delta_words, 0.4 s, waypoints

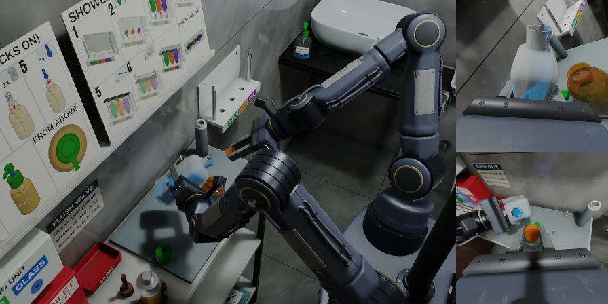R 26 868 877, -79 61 -1, 7 11 99, 31. L -109 932 851, -32 21 92, 66 75 6, 56. Base. Camera 1098, 1 70 71, 100 -1 0

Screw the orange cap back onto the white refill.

R left 35 up 39 near 31 tipnear 2 ccw 4 tipleft 3 close 6 L right 10 up 10 near 4 tipaway 1 tipright 7 close 5 B500500500
